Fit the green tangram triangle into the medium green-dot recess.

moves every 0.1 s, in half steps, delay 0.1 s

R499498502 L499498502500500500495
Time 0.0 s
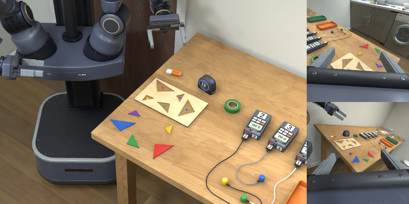C546 R409802570598519511518459411110e342747628 L518810614513526404401501486110e460735676

L491506482503500505500
L475518454506498514488
L461526431508498521500
L455530418508498526490
L453534411512498527500
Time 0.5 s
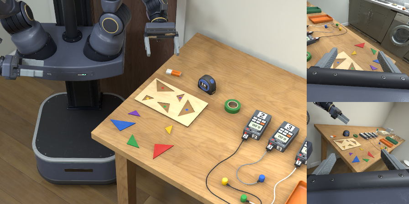C546 R409802570598519511518459411110e342747628 L512815602511532406402490486092e460735678

L453534411514498528491
L452534409516500528500
L450534406519500527490
L454534408522502524500
L454534408524504524489
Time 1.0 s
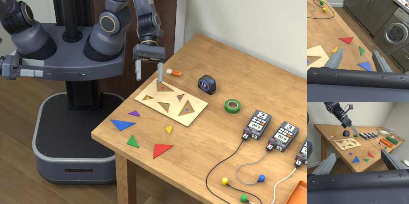C546 R409802570598519511518459411110e342747628 L499824577501548412407468481071e478736677

L460530422523502520500
L470526442520502515500
L474524452520504511500e573534456
L479522453518504508489e598552462
L484524446523504507500
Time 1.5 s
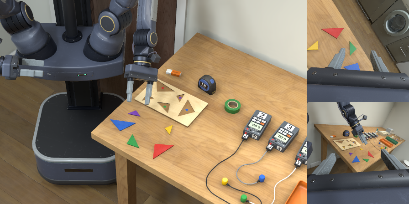C546 R409802570598519511518459411110e342747628 L490833558490564424412459477054e501743663

L479528441530506510500
L475534448535508507500
L476534459537508502500
L484532472537508495500
L490532480538506493500
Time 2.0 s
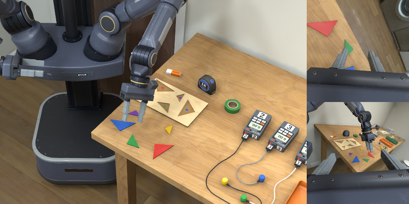C546 R409802570598519511518459411110e342747628 L485841544482584448412463469049e526765644

L492530487537504491500
L494530492535504488500
L499526497534504486500
L502524501535502484500
L501524504535502482500
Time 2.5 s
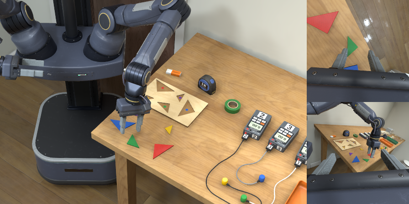C546 R409802570598519511518459411110e342747628 L484850541490598480408483464049e522775624

L502524507533500481500
L503514505521500488500
hold
hold
hold
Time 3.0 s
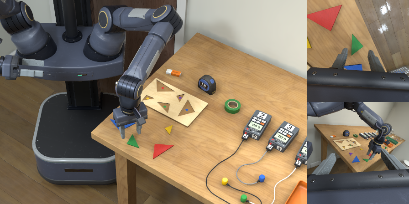C546 R409802570598519511518459411110e342747628 L484854542500600500407500463049e515780612

hold
hold
hold
L499498504
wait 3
L500530500500498500500
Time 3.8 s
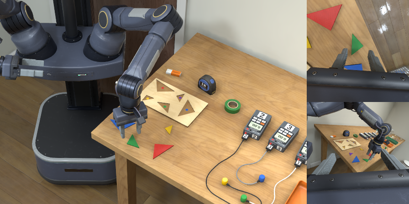C546 R409802570598519511518459411110e342747628 L484854542500600500407500463049e515780612

L503560499
L503552499
L502528501
L499510504
L499504502
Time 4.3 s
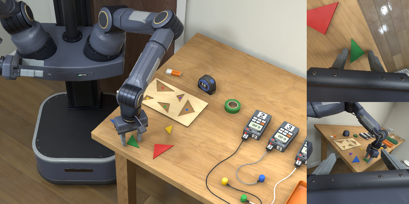C546 R409802570598519511518459411110e342747628 L485865541500600500408500462049e516784610

L499500502
L499500502
hold
hold
L499498502500500500482
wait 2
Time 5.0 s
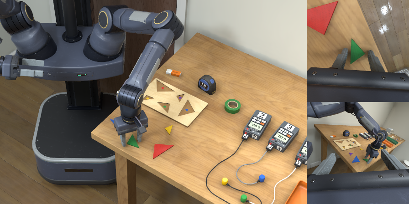C546 R409802570598519511518459411110e342747628 L485865541500600500408500462049e516784610

hold
hold
hold
L503484505501506498496
L510460514501516498500
L524446531499526497500
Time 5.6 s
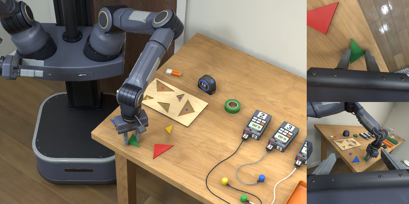C546 R409802570598519511518459411110e342747628 L485863542501600500406501465035e516784611

L543450550499534496500e531470554
L558462567501536496500
L568476576501534496500
L570484581501532496500
L572490584501530496500
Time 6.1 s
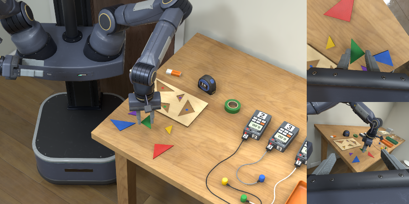C546 R409801570598519511518459411110e342747628 L499853558504600499400504496035e524774627

L572498584503528497500
L572504584503530497500
L569512579501532496500
L561520572501534496500
L542518551503548497500e513504544
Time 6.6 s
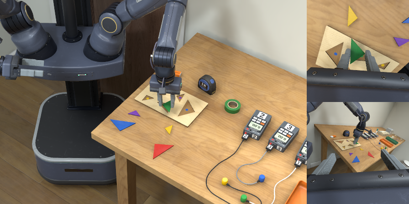C546 R409801570598519511518459411110e342747628 L519854580507600499403507525035e528766650

L518506523507572498500e519518521
L504500506509590499500e519522506
L500500500507594498500
L497498501507594498500
L497498501509594499500
